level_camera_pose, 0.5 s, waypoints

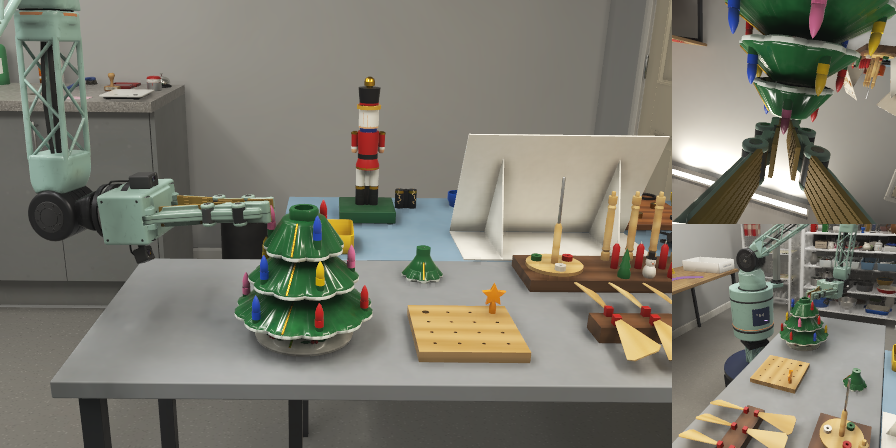R -117 302 1021, 98 -8 -20, 20 0 98, 11. Base. Camera 513, 0 30 95, 100 -1 0
R471575505598492480520500598011 B500500500

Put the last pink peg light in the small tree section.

R471575505598492480520500598026
